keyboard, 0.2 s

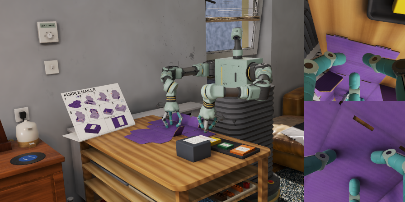R 94 551 1937, -1 100 -1, 82 1 58, 56, tips 0 -39 145, 31 18 144, -28 17 144. L 268 516 1716, -5 92 39, -29 36 -89, 30, tips 0 23 146, 20 -12 147, -20 -11 146. Base. Camera 1312, -1 20 98, 100 6 0

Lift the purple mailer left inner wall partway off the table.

R> z13 L> d9 f4 i1 q2 l4 x1
